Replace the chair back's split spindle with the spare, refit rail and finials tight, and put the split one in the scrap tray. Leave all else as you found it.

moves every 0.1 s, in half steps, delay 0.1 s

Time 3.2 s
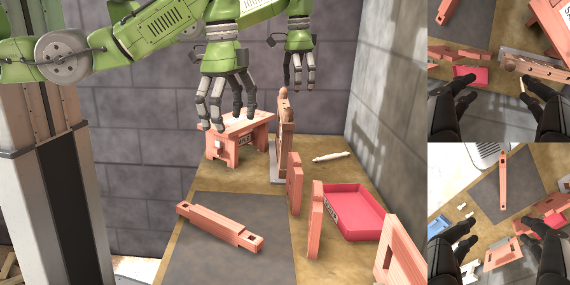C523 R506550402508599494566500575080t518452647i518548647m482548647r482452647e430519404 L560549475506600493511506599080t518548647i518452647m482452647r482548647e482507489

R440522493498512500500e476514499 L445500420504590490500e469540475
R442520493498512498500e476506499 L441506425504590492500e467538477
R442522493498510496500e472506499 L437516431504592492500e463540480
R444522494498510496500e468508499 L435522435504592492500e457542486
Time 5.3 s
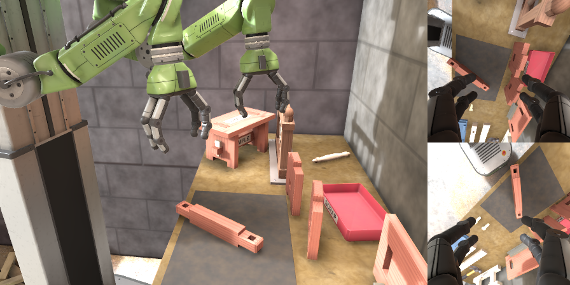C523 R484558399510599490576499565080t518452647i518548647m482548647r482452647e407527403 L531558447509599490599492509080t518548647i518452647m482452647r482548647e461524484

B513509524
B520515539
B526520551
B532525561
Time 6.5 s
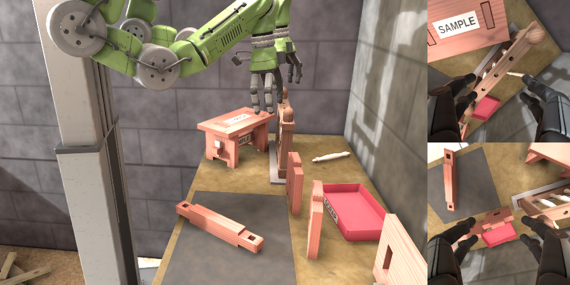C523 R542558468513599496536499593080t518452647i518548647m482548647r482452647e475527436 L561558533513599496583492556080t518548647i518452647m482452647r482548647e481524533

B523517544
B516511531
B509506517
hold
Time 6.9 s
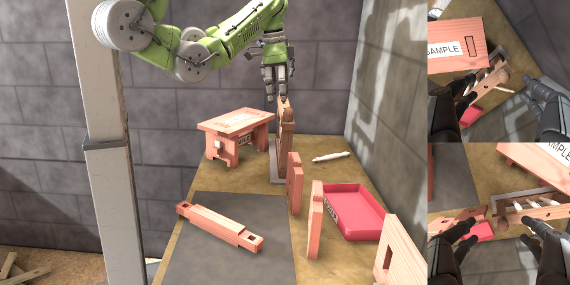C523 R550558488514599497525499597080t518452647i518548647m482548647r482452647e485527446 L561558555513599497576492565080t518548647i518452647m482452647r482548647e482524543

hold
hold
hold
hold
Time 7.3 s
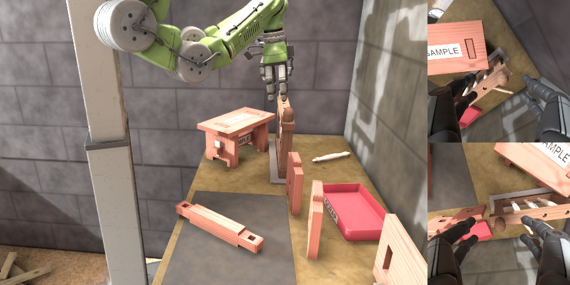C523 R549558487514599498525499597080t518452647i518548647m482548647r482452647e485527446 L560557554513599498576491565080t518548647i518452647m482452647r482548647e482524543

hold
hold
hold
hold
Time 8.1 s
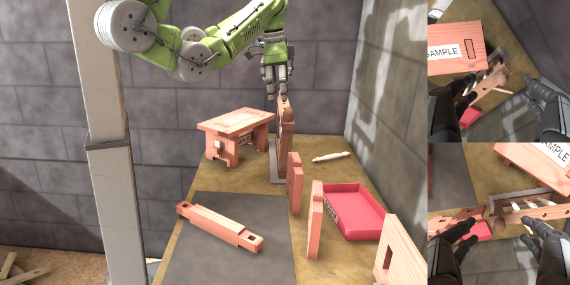C523 R550558487513599498528498596078t518453647i518547647m482547647r482453647e486528447 L561558554513599498580491559078t518547647i518453647m482453647r482547647e483525543

R508502493506538502500t500510500i500488500m500488500r500512500 L500502500509572502500t500490500i500512500m500512500r500488500
R509502492508548503500t500511500i500488500m500488500r500512500 L500502500510582503500t500490500i500512500m500512500r500488500
R507506491508552503500i500493500m500493500r500507500 L500504497510586503500t500492500m500508500r500492500
R509506489506556505500t500512497i500483496m500483496r500517496 L500504497509590502500t500488497i500517496m500517496r500483496
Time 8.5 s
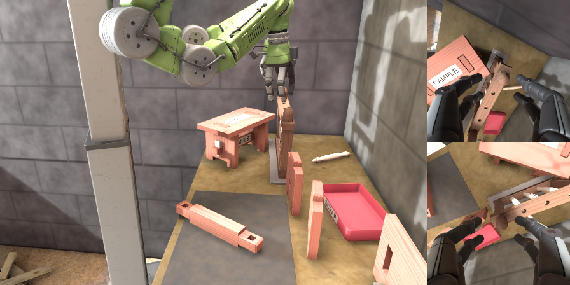C523 R552559486510599498555496583051t518466647i518533647m482533647r482467647e488530448 L561559554510600498599491510052t518534647i518466647m482466647r482534647e483521543

R509506489506556505500t500502500i500498500m500498500r500502500 L500504497509590502500t500498500i500502500m500502500r500498500
R510504490505556504500t500505499i500493499m500493499r500507499 L500506500508588503500t500497499i500504499m500504499r500496499
R510506490503556505500t500519494i500476491m500476491r500524491 L500506500508588503500t500483495i500523493m500522493r500477493
R510506490503556505500t500501501i500501501m500501501r500499501 L500508500506588502500t500499501i500500501m500500501r500500501
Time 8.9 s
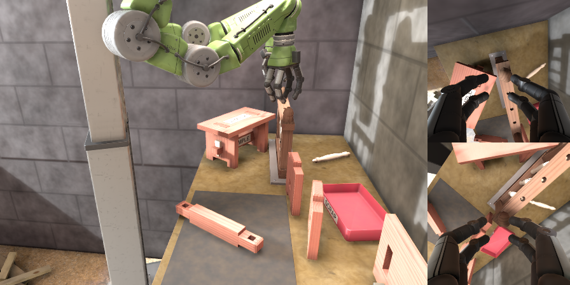C523 R554560484506600499584495555036t518473646i518525646m482525646r482475646e490529449 L562560554506600499586494449038t518528646i518474646m482474646r482526646e485519543

R510508490503556505500 L498508499505588504500t500493499i500510498m500510498r500490498
R509512492503556505500 L498508499505588504500t500509503i500487504m500487504r500513504
R507516491502552504500 L501508498503588502500
R506522492500542503500t500499500 L501512498502588504500
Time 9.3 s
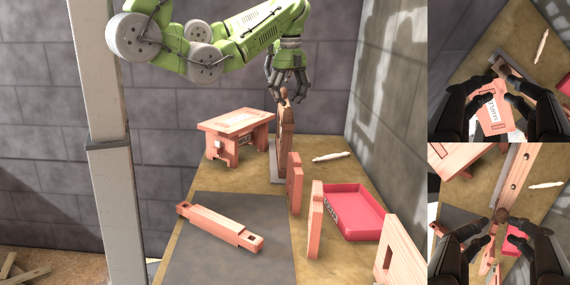C523 R556563482501600499598499517036t518474647i518526647m482526647r482474647e492529449 L562562554503600499539498408026t518523646i518480645m482480645r482520645e486518543

R504526495500530503500 L500516500502584504500
R501528496502518501500e501516498 L498522499500568503500
R498526499 L497528500502548501500
R496526499 L497532500500524500500
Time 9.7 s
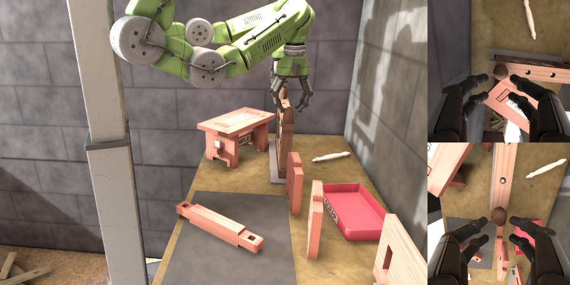C523 R558568481500600500600500498037t518473647i518527647m482527647r482473647e493533449 L562566554500600499486499401037t518527647i518474647m482473647r482526647e487518543

R497522500 L496534499500508500500
R498512499 L498522499
hold
R498500499
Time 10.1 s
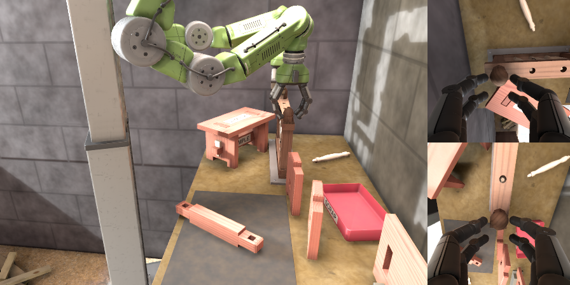C523 R557572481500600500600500498037t518473647i518527647m482527647r482473647e492535449 L562572554500600500479500402037t518527647i518474647m482473647r482526647e487520543

hold
Rt500504500i500497500m500497500r500503500 Lt500497500i500503500m500503500r500497500
R498500499500498500500t500506500i500491500m500491500r500509500 L498502499t500492500i500505500m500509500r500495500
R500500500i500493500m500493500r500507500 L500502497500498500500t500490500i500505500m500511500r500495500
R500500500500498500500t500506500i500499500m500494500r500506500 L501502498t500499500i500505500m500505500r500495500
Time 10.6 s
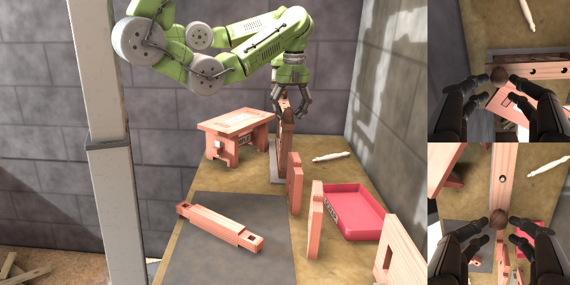C523 R557572481500600500600500499030t518477647i518524647m482522647r482478647e493535449 L562572554500600500480500402030t518523647i518476647m482478647r482523647e487520543

R499500502500496500500t500503499i500497499m500498499r500502499e498490499 L500500500500496500500t500502500i500501500m500504500r500495500e504502501
Rt500519493i500474489m500477490r500523490 Lt500502499r500495500e502510501
Rt500533482i500453472m500458473r500542473 L498500499500496500500t500480493i500523491m500523490r500478491
R500498500500498500500t500542472i500444456m500451460r500549460 Lt500464483i500544474m500542473r500460475
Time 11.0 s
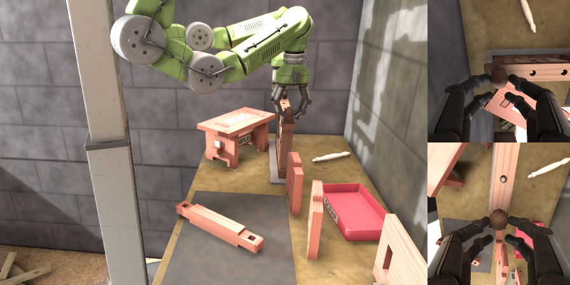C523 R558573482500600500600500501026t518479647i518522647m482509643r482491643e492534449 L563573554499600500482500402030t518524647i518477647m482483647r482518647e487522543

R500496500500496500500t500540474i500446459m500464470r500536470 L498496499501498498500t500456472i500555457m500549457r500452459
Rt500540474i500446460m500464472r500536472 L497496500501498498500t500459474i500554459m500538468r500463469
R500496500501490498500t500540475i500446461m500465473r500535473 L497496500500490500500t500460476i500553462m500535472r500464473
R506496502501452498500 L497494495500452500500t500462477i500551464m500534474r500466474
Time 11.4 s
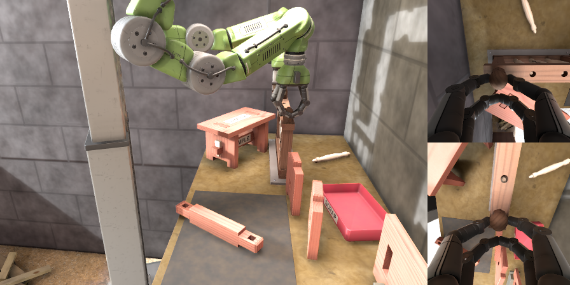C523 R558573482499600500600501503024t518481646i518521646m482504640r482495640e492534449 L563573553499600500484500401024t518519646i518479646m482497640r482506641e487522543

R512496504501412498500 L499494489501410498500t500462478i500550465m500533475r500466475
R515496507500390500500 L501494486501388498500t500463479i500550467r500467476
R513494510500384500500t500539476i500447462m500465473r500535473e514488508 L504494485501384498500i500549467m500532476e506510499
R510494513501384498500e514496508 L507494488501382498500
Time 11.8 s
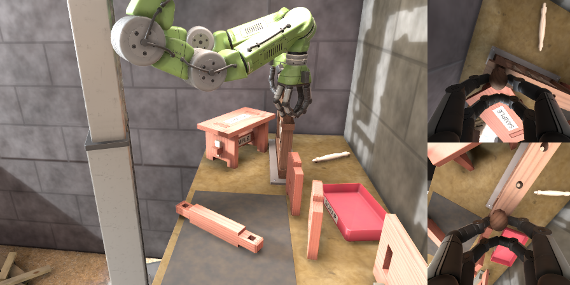C523 R560573482499600500580501560024t519481646i518521646m482505640r482495640e494531450 L563573551499600500543500410024t518519646i518479646m482497640r482506641e488525542

R508496516501386498500e512498507 L509494489501382498500t500464480i500549468m500532477r500468477e508508499
R502496517500386500500 L512494491501384498500
R501494518500384500500t500538477i500448464m500466474r500534474 L513494493500384500500
R495496519500384500500 L514494498500382500500
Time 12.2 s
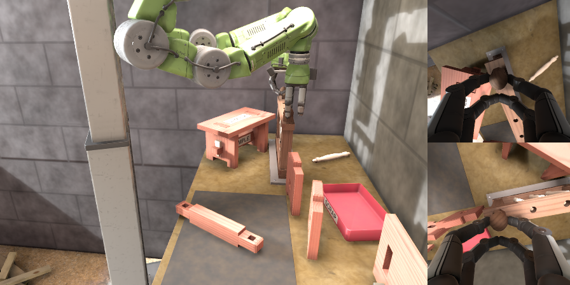C523 R562573486500600499510501600025t519481646i518521646m482505640r482495640e496529451 L566573549500600500596500471024t518519646i518479646m482497641r482506641e491528542

R492496517501386498500m500466475r500534475 L514494501501384498500t500465480i500548469m500531477r500469478
R488496516502386501500 L513494503501384498500t500465481i500547470
R485496513502386501500 L512494507501384498500m500530478r500469479
R481496511500386500500t499538478i500449465m500467475r500533475 L511494509500386500500
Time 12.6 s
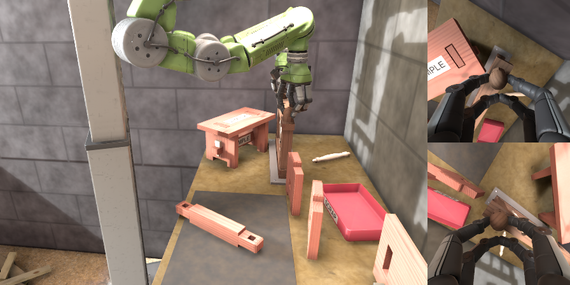C523 R561573489500600500434500575025t519481646i518521646m482505641r482495641e495526451 L569573549500600500586500551024t518519646i518479646m482497641r482506641e495532542

R481496508500384500500 L509494512500386500500e518502506
R479496504500384500500t500536479i500450467m500468476r500532476e497490500 L506494512500384500500e512496507
R479496501500384500500e496498499 L503494515500384500500t500466482i500547471m500529479r500470479e511496506
R478496496500386500500t500536480i500451469m500469478r500531478e496506499 L500494516500384500500e508498506
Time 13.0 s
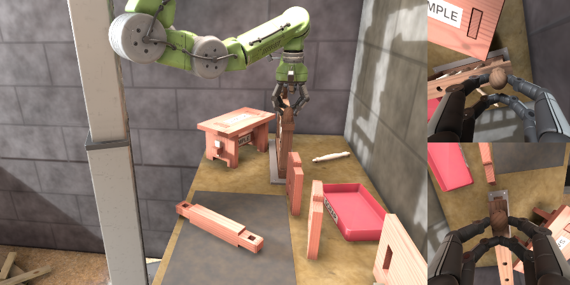C523 R558573491500600500400500502025t518481646i518521646m482505641r482495641e493526451 L571573552500600500521500598024t518519646i518479646m482497641r482506641e498533544

R481496492500386500500e497506498 L498494516502384501500e503496505
R483496489500386500500e497506498 L495494513502386501500t500467482i500546472r500471480e501498506
R484496485500384500500e497506498 L490494513501386498500e496498505
R488496483500384500500t500535480m500470478r500530478e497506498 L489494511501384498500e492496504
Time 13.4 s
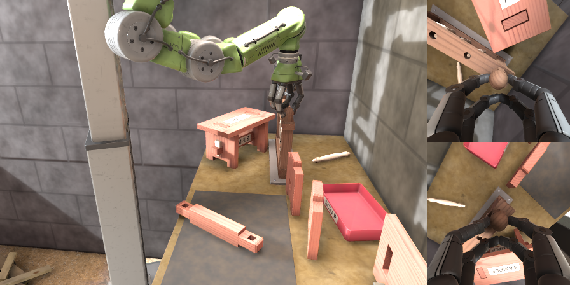C523 R555573490500600500430500429025t518481646i518521646m482505641r482495641e491528449 L570573556500600500443500582024t518519646i518479646m482497641r482506641e497533545

R491496483500384500500i500452470m500470479r500530479e497506498 L485494509500384500500e492494504
R495496481498386499500t500534481e498506499 L485494506500384500500i500546471r500470480e490494503
R498496480501386498500i500452469e500522497 L485494503500384500500e489492501
R503496480501384498500e501518498 L483494499500384500500e487494500
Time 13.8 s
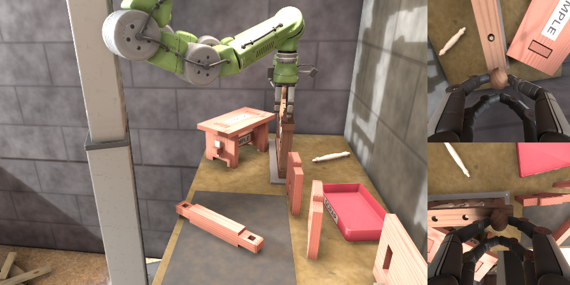C523 R553572486499600500504500400025t518480646i518521646m482505641r482495641e489531448 L567573557500600500401500514024t518520646i518479646m482497641r482506641e494532545

R505496481500392500500e501502498 L484494498500392500500e490500500
R504496488498430499500 L488494499500430500500
R502496494498472499500t501535480i500451469m500470478r500530478 L496494499500472500500
L499494502
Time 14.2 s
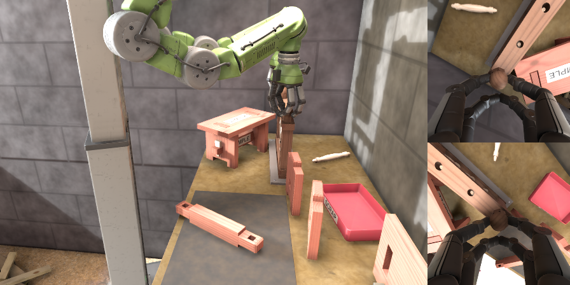C523 R554572484499600500561500421025t518480646i518521646m482505641r482495641e489531448 L565573557500600500411500455024t518519646i518479646m482497641r482506641e492533545

R498496499501500498500
hold
hold
L498498499500500500500
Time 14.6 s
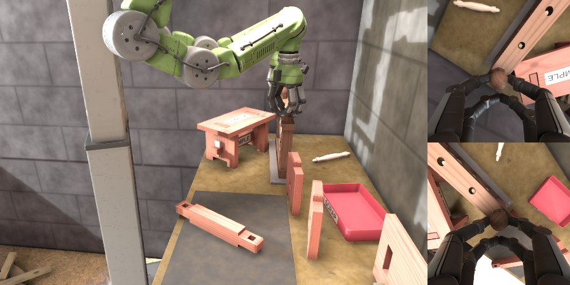C523 R554572483500600500562500422025t519480646i518521646m482505641r482495641e489531448 L565573557499600500411499454024t518519646i518479646m482497641r482506641e492533545

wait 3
L498498499
hold
Rm500471478r500529478 Lm500528479r500471480
Rt499535480 Lm500527479r500472480
Rt499534481i500453470m500473479r500527479 Lt501468483i500545473m500526481r500474481
R500496500500502500500t500517493i500474490m500487492r500513492 Lt500484494i500524491m500512493r500488493
Rt501500500i500499500m500503500r500497500 L500496503500502500500t499500500i500501500m500497500r500503500
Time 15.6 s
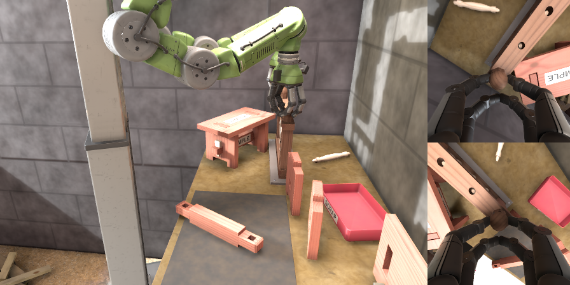C523 R554573484500600500562500422025t518480646i518521646m482505641r482495641e489531448 L565573557499600500411499454024t518519646i518479646m482497641r482507641e492533545

R498496499500502500500t501499500i500501500m500505501r500495501 L500496503500504500500t500501500i500499500m500495500r500504500
R498496499501504498500t501499500i500501500m500505501r500495501 L500496503500504500500t500501499i500499499m500494500r500505500
R496498505500532500500t500499499i500502499m500505500r500495500 L503498502500530500500t500500499i500498499r500504500
R493500509500574500500t500499499i500503499m500504500r500496500 L509498505500574500500t500501499i500497500m500496501r500504501
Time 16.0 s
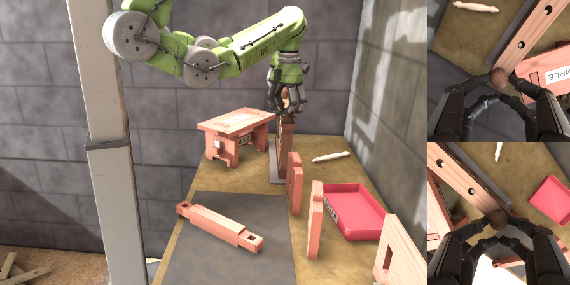C523 R554572483500600500559500419031t519476647i518523647m482509642r482491641e489531448 L565572557499600500410499457030t518524647i518477646m482492641r482511641e493532545

R492500514500604500500t500497500i500504500m500511503r500489503 L513498503498606499500t500503500i500496501m500487504r500510503
R495500516500614500500t500496500m500513504r500488504 L516498500498614499500t500504500i500498500m500486504r500512504
R499498517500616500500t499498500i500500501m500512504r500488504e511508509 L515498494500616500500m500487504r500511504e507490501
R502498517500616500500t499500500i500499500e509498507 L515498491501616498500t501500500i500501500m500492502
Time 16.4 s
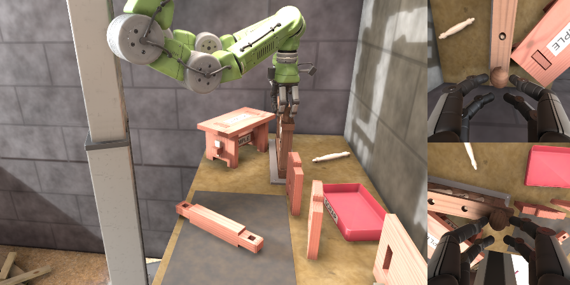C523 R553572487500600500491500400037t519473646i518527647m482520644r482480644e491535449 L568572557500600500404500528036t518527646i518474647m482480644r482521645e495529545

R505498514500616500500t500502500m500504502r500496502 L511498489500616500500t501498500
R507500513500616500500r500498501 L508498486500614500500m500498501
R510500510500616500500t500501500 L505500484498614499500
R514498508500616500500 L504498482498614499500
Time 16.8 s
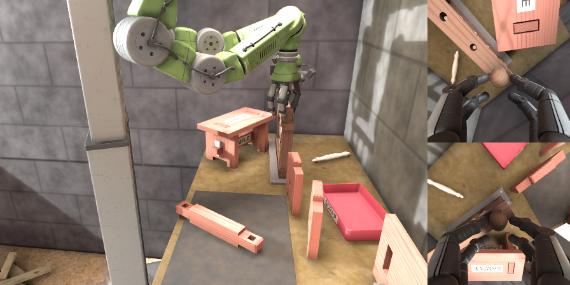C523 R555572490500600500420500440035t519475646i518525647m482526647r482474646e494537452 L571572555500600500456499590034t519526646i518475647m482475646r482525646e496525544

R515498504500616500500m500499500r500501500 L499498482500616500500
R514500501500614500500 L495498481500616500500m500501500
R515500497500614500500 L491498483500616500500
R515498494498616499500 L490498484500616500500
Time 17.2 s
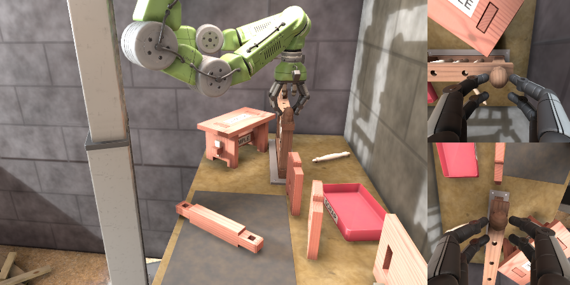C523 R558572491499600500402499517035t518475646i518525647m482526647r482475646e498537453 L571572552500600500536500593034t519525646i518475647m482475646r482525646e495521543

R511498489498616499500 L485498486500614500500
R510498487501616498500 L483498489500616500500e488506496
R508498486501616498500 L483498492498616499500e487516497
R505498484500616500500 L481500495500616500500e488516499
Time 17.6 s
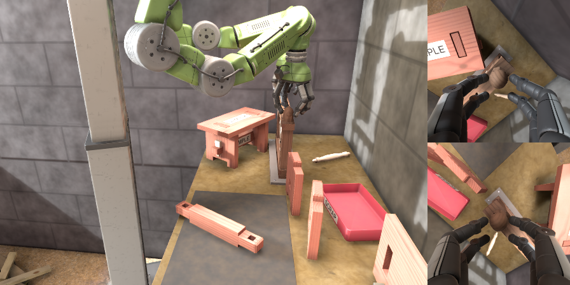C523 R561572489500600500446500584035t518475646i518525647m482525647r482475646e499538453 L569572549500600500593500536034t519525646i518475647m482475646r482525646e492522542

R501496483500616500500 L480498500500616500500e487510500
R496500482500614500500 L480500502500614500500e489510501
R494500482500614500500 L482498506500614500500e490506503
R492498484500616500500 L483498509500616500500e492506504
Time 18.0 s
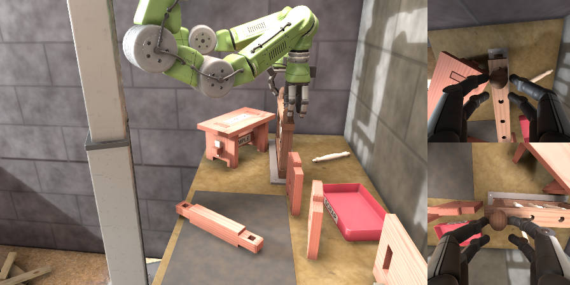C523 R562572485500600500525500597035t518475646i518525647m482525647r482475646e498538452 L565572549500600500590500457034t519525646i518475647m482475646r482525646e489524542

R488498486500616500500 L486498512500616500500e495506503
R484500488500616500500 L489500514500616500500e496506505
R487500490500588500500 L493500512500588500500e499502504
R494500495500542500500 L495498506500542500500e500500503
